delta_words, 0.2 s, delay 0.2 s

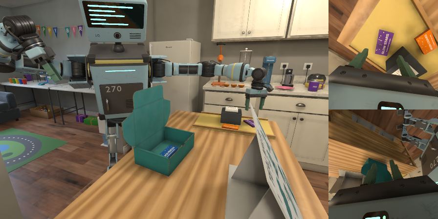R -437 83 698, 39 91 11, -31 1 95, 36. L 547 312 996, -1 100 0, -99 -1 -13, 82. Base. Camera 1274, 0 30 95, 100 1 0

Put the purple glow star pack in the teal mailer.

R right 0 L left 2 down 35 near 2 B500500500
